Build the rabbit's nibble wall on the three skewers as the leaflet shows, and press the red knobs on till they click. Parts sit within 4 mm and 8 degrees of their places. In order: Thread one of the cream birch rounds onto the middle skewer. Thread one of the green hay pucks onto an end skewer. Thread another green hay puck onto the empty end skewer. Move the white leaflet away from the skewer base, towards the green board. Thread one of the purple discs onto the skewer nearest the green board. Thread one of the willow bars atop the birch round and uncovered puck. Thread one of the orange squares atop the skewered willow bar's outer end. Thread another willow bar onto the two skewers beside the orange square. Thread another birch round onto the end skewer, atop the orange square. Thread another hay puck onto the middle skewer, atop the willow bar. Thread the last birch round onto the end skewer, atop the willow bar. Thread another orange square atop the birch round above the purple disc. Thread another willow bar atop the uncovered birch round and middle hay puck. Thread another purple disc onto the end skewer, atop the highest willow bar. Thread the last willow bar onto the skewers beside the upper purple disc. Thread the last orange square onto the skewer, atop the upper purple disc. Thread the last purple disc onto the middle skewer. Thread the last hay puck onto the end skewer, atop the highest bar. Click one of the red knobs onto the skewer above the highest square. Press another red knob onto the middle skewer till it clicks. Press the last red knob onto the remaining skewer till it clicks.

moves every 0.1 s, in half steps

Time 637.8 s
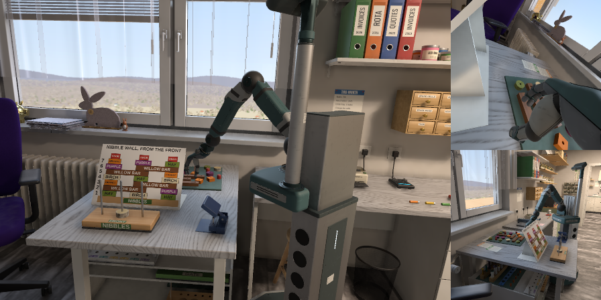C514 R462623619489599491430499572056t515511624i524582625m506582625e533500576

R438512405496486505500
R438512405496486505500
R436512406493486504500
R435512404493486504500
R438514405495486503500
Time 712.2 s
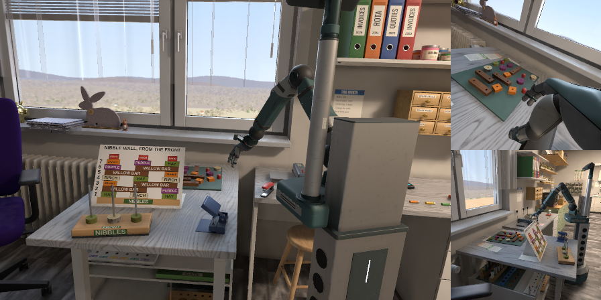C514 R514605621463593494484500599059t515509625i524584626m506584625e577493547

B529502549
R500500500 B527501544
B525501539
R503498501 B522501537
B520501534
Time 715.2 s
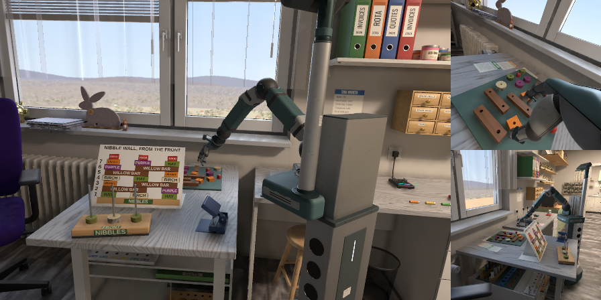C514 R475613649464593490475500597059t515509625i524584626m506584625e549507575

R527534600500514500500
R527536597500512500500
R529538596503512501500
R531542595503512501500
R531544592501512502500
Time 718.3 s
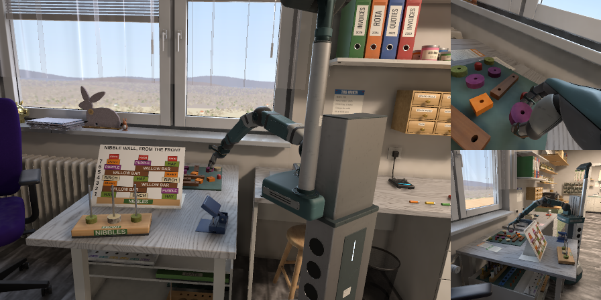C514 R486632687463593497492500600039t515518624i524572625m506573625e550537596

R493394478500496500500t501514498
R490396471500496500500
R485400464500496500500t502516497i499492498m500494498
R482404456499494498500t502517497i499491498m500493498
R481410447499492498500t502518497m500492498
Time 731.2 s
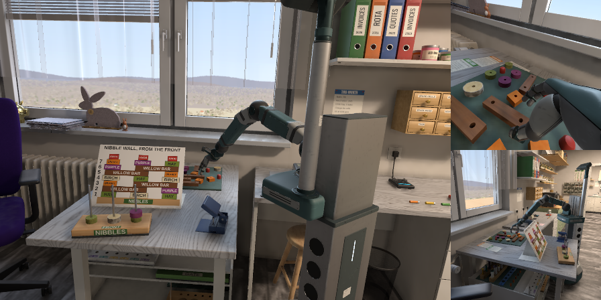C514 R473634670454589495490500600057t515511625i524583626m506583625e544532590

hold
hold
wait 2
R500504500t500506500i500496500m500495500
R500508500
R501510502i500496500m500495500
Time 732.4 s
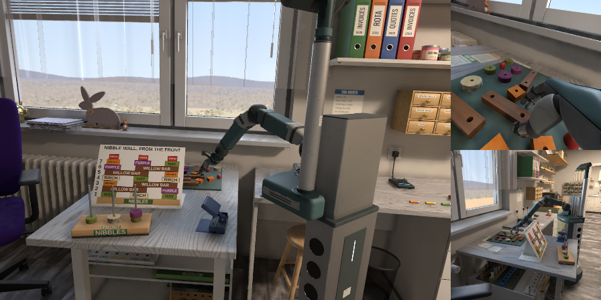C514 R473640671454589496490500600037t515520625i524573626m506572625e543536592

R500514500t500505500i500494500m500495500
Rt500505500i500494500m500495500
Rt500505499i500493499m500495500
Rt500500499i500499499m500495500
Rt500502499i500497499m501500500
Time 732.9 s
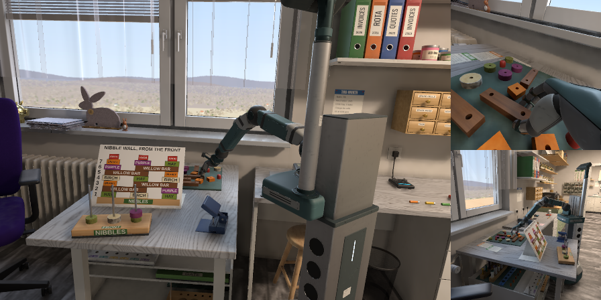C514 R473642671454589496490500600027t515523624i524566626m506565625e543538592

Rt501509498i499495499m500498499
Rt501516497i499492499m500496498
Rt501520496i499490498m499493497
R498498501501494494500t501518496i499490497
R496498505501488487500m499492497
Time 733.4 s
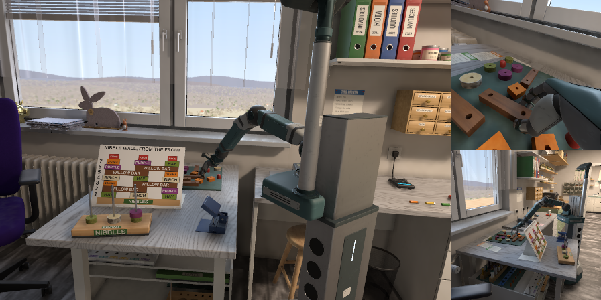C514 R473641671456589495489500599025t515526624i524566626m506565625e543538592

R496498508502484482500t502517495m500492497
R496498508504480481500
R497500507505482482500
R497500507503486486500
R499500503501498497500
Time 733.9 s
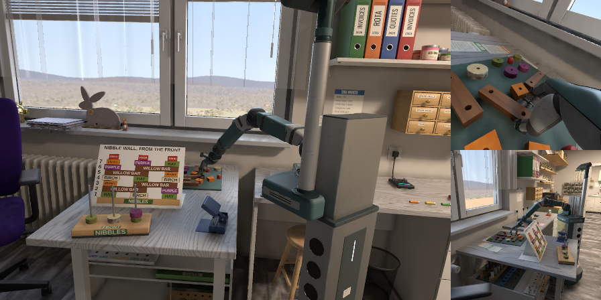C514 R473641673470595492475500597025t515525624i524566625m507565625e542541593

R501498502498510508500
R503494501497516514500
R504486499497516514500
R503468498497510509500
R502448496
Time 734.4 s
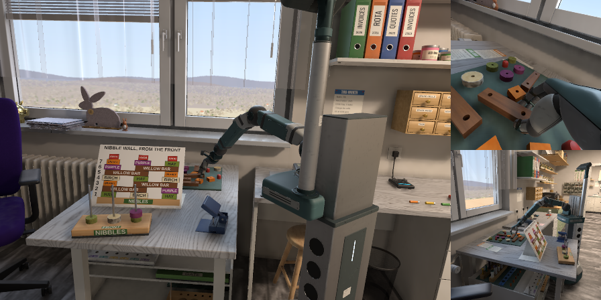C514 R473638672461592494484500599025t515525624i524565625m507565625e543537592

R500422493t503518496
R498402487500498500500
R498390479
R497390471500496500500
R497394461500496500500
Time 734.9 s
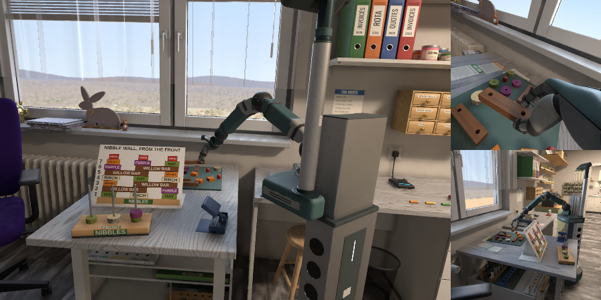C514 R473617669460592494484500599025t515525625i524566625m507565625e547519585

R496398452500494500500
R498402443499494498500
R497408435499492498500
R497414427499492498500
R496418423500492500500
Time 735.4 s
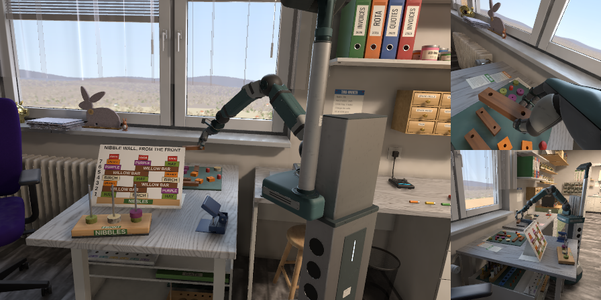C514 R473589653461592492478499597025t515525625i524566625m507565625e554501571

R496424416498490501500
R498430412499490498500
R498436407499488498500t504518495
R499440402499488498500
R498446397497488499500
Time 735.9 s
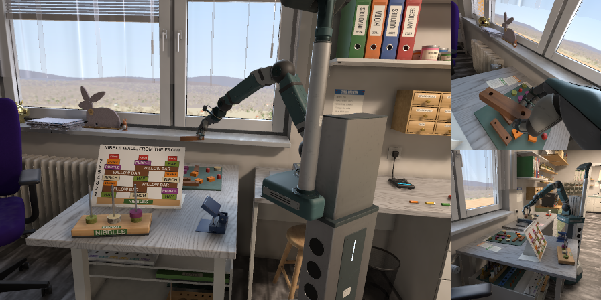C514 R473572631462592488469499595025t516525625i524566625m507564625e563488555

R499450395497486499500
R499456395499484498500
R499460392500484500500
R500466389500484500500
R500470389499482498500
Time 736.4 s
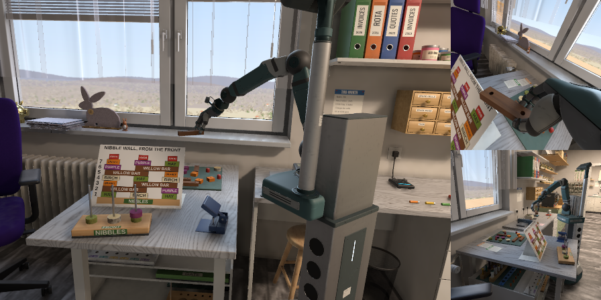C514 R474560604464592483457499590025t517525625i524566626m507564625e574480540

R499476387499480498500t501518495
R498480383497480499500
R498484383498478501500
R495488382500478500500
R492492382499476498500
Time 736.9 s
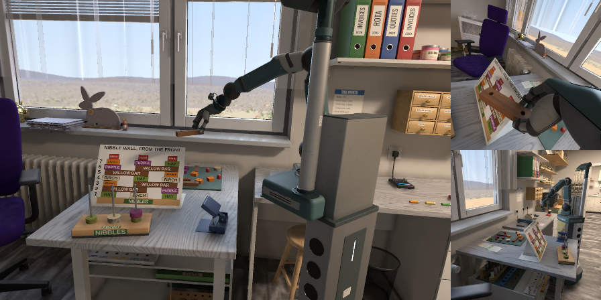C514 R475555576467592477441499581025t516525625i524566625m507564625e585477530

R490496381499476498500
R488502382497474499500
R485506382498474501500
R482510381498472501500
R480512381499472498500
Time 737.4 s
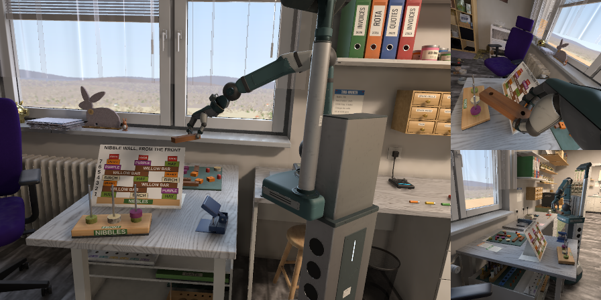C514 R472556547473592471425499566025t516525625i524566625m507564625e590477527

R477516380499474498500
R474520383498474501500
R472524384498474501500
R470524385498474501500
R468526384498476501500
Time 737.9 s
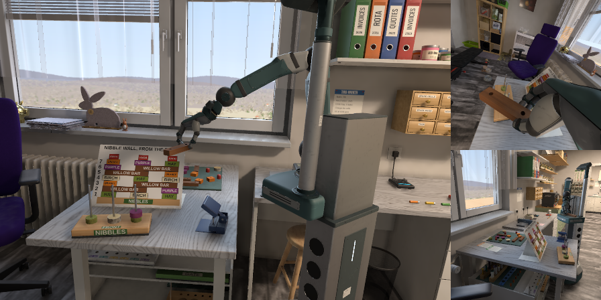C514 R466561519481592465412500547025t516525625i524566625m507564625e584477527

R468528384498476501500
R467532387499478498500
R465532388498478501500
R465534388498480501500
R468536389498480501500
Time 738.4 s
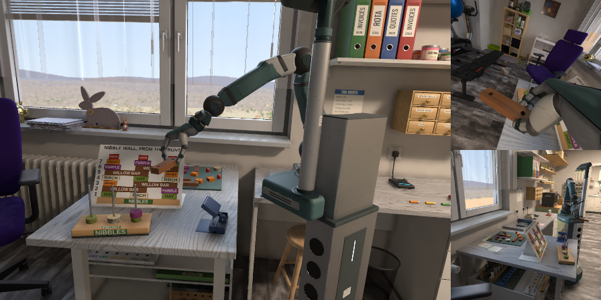C514 R458569492489592462404500528025t516525625i524566625m507564625e569480522

R468538392498480501500
R468540392498482501500
R469542393498484501500
R469542393498484501500
R470546395498484501500
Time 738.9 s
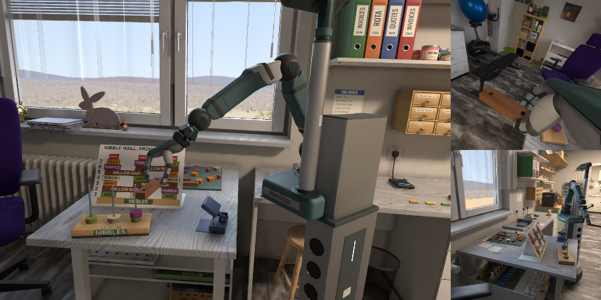C514 R450579466495592461401500513025t516525625i524566625m507564625e553488512

R473552403500486500500
R478554421498490501500
R485548442498492501500
R493530468
Rt500518495
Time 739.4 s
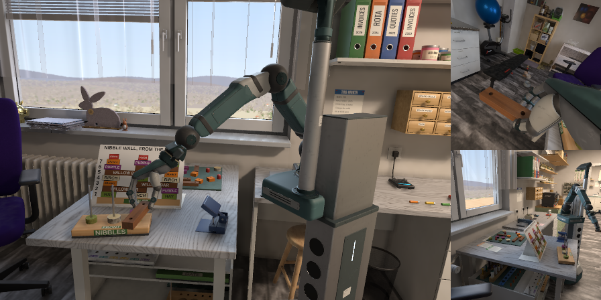C514 R445590448499592461400500504025t516525625i524566625m507564625e543497503

hold
hold
B499500498
B497500494
B494500488
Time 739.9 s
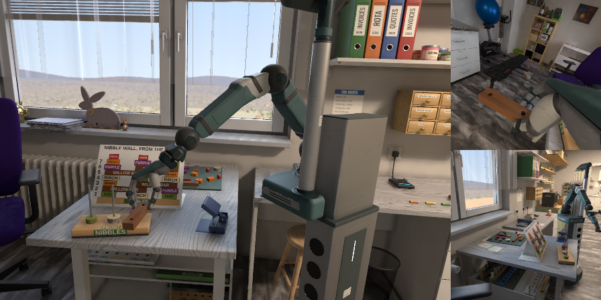C514 R445590449498592460400500505025t515525624i524566625m507565625e543497503

B491500482
B488500475
R501500502 B485500468
B482501462
B479501457
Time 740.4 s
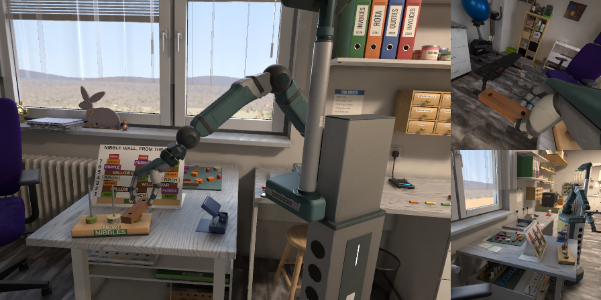C514 R443591458494592461401500515025t515525624i524566625m507565625e546497503

R500500500 B476501452
R500500500t503518495 B474501447
B471502440
B469502435
B467502432
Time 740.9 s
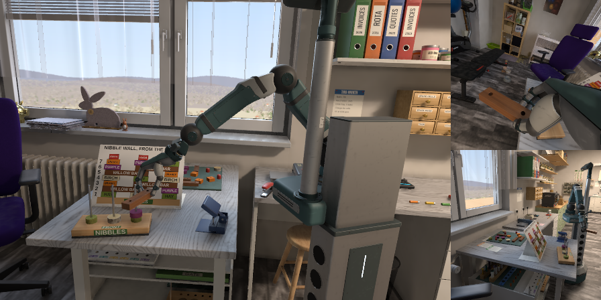C514 R441591479486592463406500534025t516525624i524566625m507565625e551497502

R500500500 B465502429
B462503424
B461503420
R501498502 B460503419
B459503417
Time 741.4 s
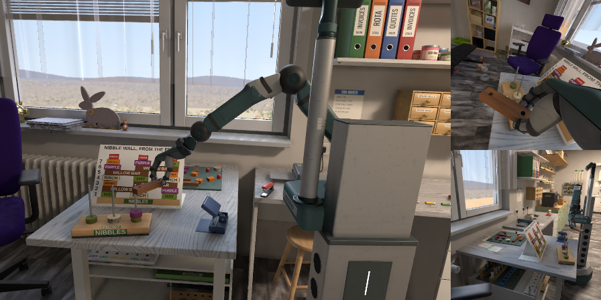C514 R446591506477592468419500559025t516525624i524566625m507565625e558497499

B458504414
B457504412
B456504413
B456504413
B456504411
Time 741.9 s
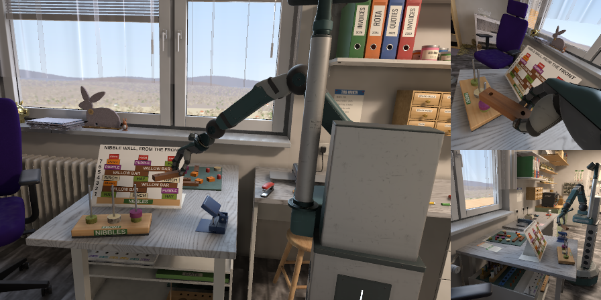C514 R461591534468592477441500581025t516525624i524566625m507565625e564497492

B457504412
B458504413
B458504415
B458504416
B459504419
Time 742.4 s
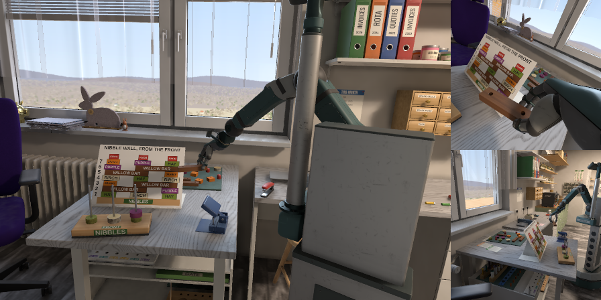C514 R484591557462592488470500595025t516525624i524566625m507565625e569497484

B461504422
B463503426
R500500500 B465503429
B467503432
B468503435
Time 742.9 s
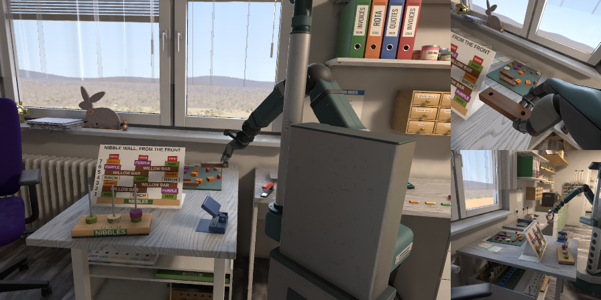C514 R508591570460592499497500600025t516525624i524566625m507565625e570497477

B471503442
B473502448
R500500500 B476502454
B478502458
B482502463
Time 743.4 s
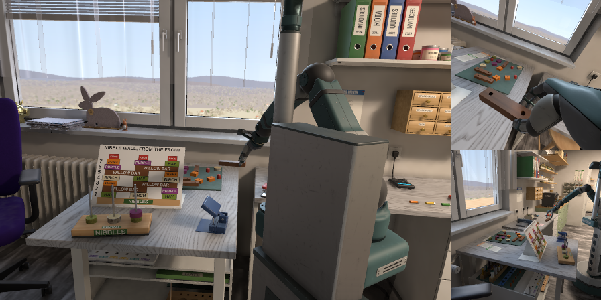C514 R525591574461592506515500599025t516525624i524566625m507565625e570497471

R500498500 B484501470
B487501476
B490501481
R499500498 B494501486
B497501491
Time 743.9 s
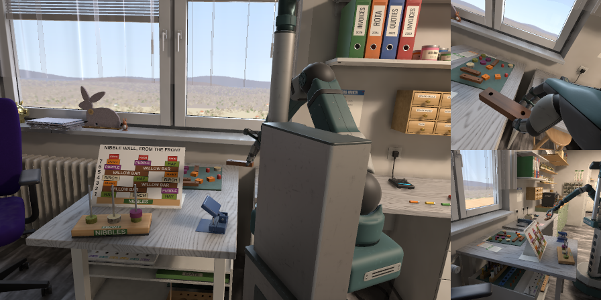C514 R535591575461592510525500597025t516525624i524566625m507565625e569497469

hold
hold
hold
B497500502
B488500509
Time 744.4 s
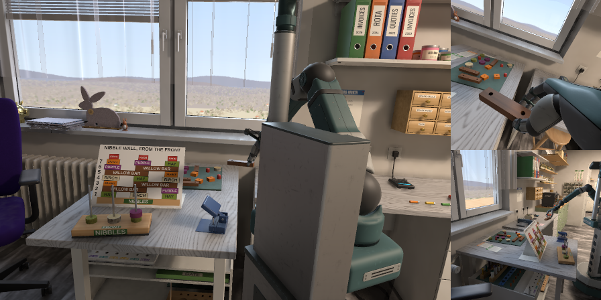C514 R535591575461592510525500597025t516525624i524566625m507565625e568497468

B476500520
B464499534
R493498497 B453497547
B444496553
B437496556
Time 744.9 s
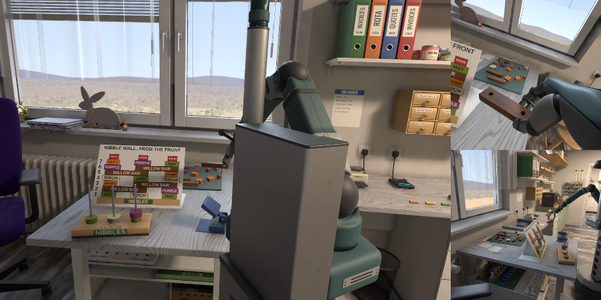C514 R500591563460592506515500599025t516525624i524566625m507565625e544497460

B433495557
B432495557
R499500498 B433495554
B437495549
B445496543
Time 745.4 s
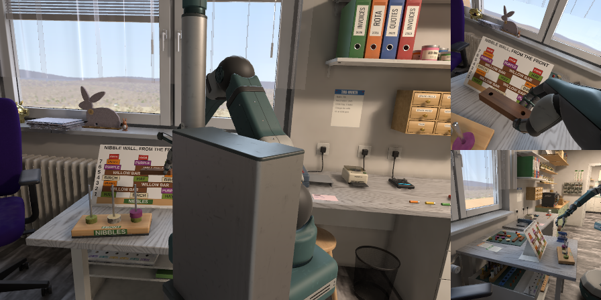C514 R446591536460592499498500600025t516525624i524566625m507565625e505497440

R503498501 B454497534
B465497525
R504500502 B477498516
R503500501 B490498504
hold
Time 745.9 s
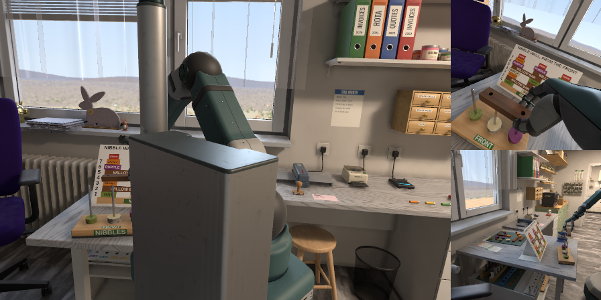C514 R417591515461592495488500599025t516525624i524566625m507565625e488497428

hold
hold
hold
hold
hold
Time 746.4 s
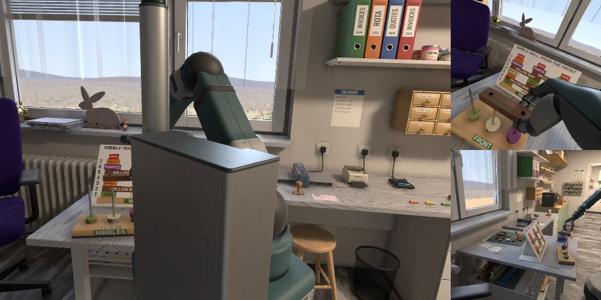C514 R418591515460592495488500599025t516525624i524566625m507565625e488497428

R484492501500498500500 B500500500
R462486504500496500500
R432492507500492500500
R414502508500490500500
R421514508500490500500
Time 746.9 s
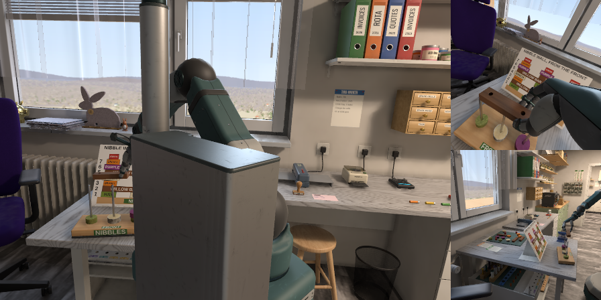C514 R406589517461592493483501599025t516525625i524566625m507565625e483502431

R440518504501492502500
R465518502
R482514498
R493510497
hold
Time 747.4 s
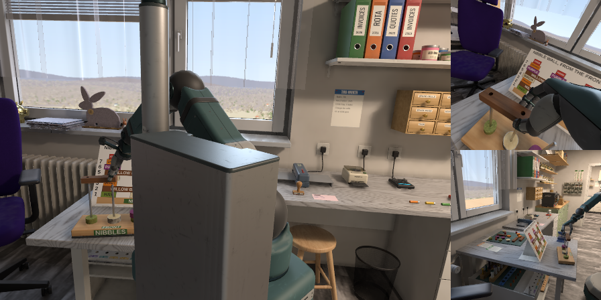C514 R397594517461592492479500598025t516525625i524566625m507565625e477507433

R500500500
hold
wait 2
R501504502502498499500
R502508503502496496500
R502510503
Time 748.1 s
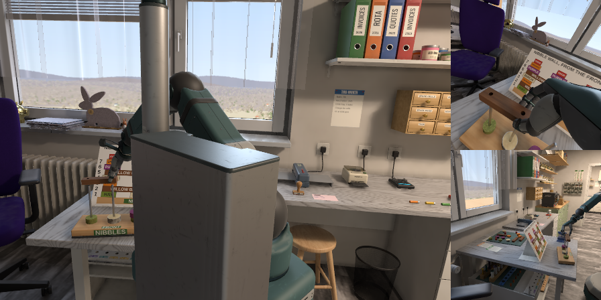C514 R397595518462592492478499597025t516525625i524566625m507565625e477508434

R501510502
R500510500
R500510500
R500510500
R500510500
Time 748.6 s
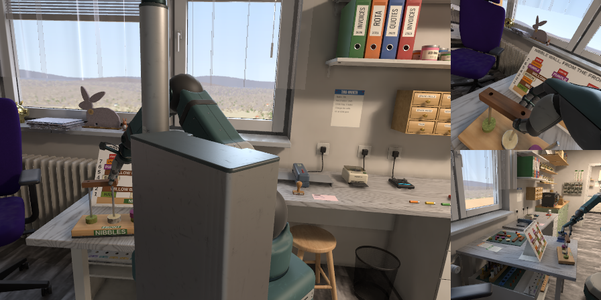C514 R397598518462592492478499597025t516525625i524566625m507565625e476509435

R500512500
R500512500
hold
hold
hold
R502512499499502503500
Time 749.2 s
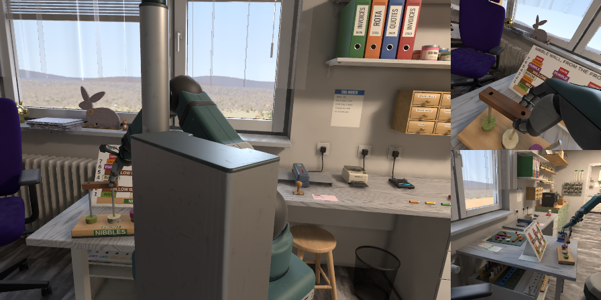C514 R397599518462592492478499597025t516525624i524566625m507565625e476510435

R502528499499504506500
R502548499499504506500
R503560501
R503568501i499491498m499492497
R501568502
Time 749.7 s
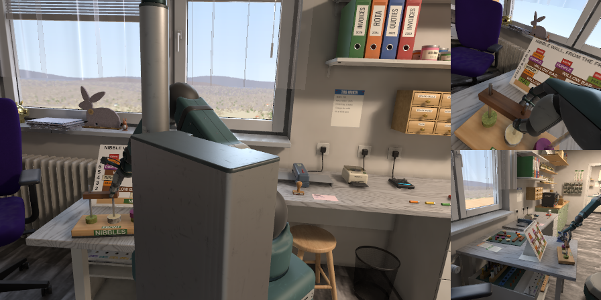C514 R397610518460591493480499598025t516525624i524566625m507565625e474515438

R500568500
R500564500501502502500
R502556499
R503546501
R501532502500500500500
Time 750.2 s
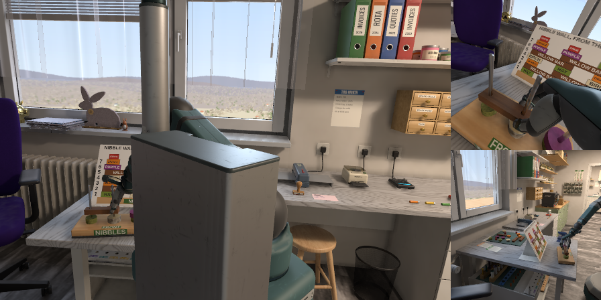C514 R397627518459591493481499598025t515525624i525566626m506565625e470524442

R501522502
R500510500
R502506499
hold
hold
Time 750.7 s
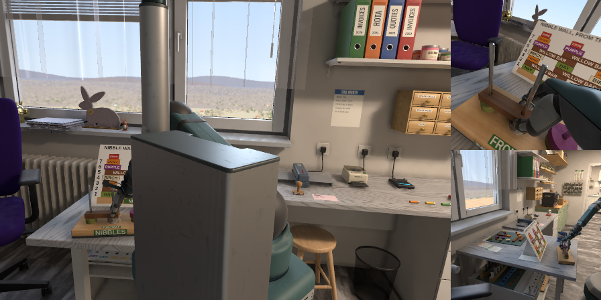C514 R397631518459591493481499598025t516525624i525566626m506565625e470526443

R501500502
hold
Rt503522493i498489497m500490496
R501500502t504533487i497483494m499485493
R502500503t504536485i497482494m499483492
R504500507t505536485i497480494m499482492
R507500510500502500500
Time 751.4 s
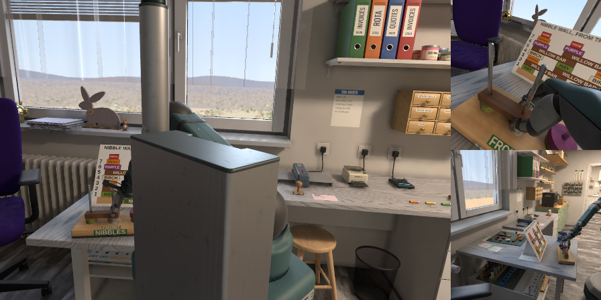C514 R397631518459591493481499598023t516526625i525565626m506564625e470527443

R508500512
R509500513500502500500
R511500517500502500500t504538484i497484494m499485493
R513500520500504500500
R515500522
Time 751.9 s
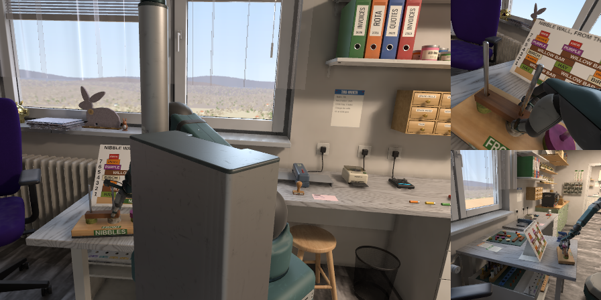C514 R398631520459591493482499598024t519521625i524561625m507560624e470527444

R516498523i497484494
R515498526500504500500
R515498526
R517498525501504502500
R518498526
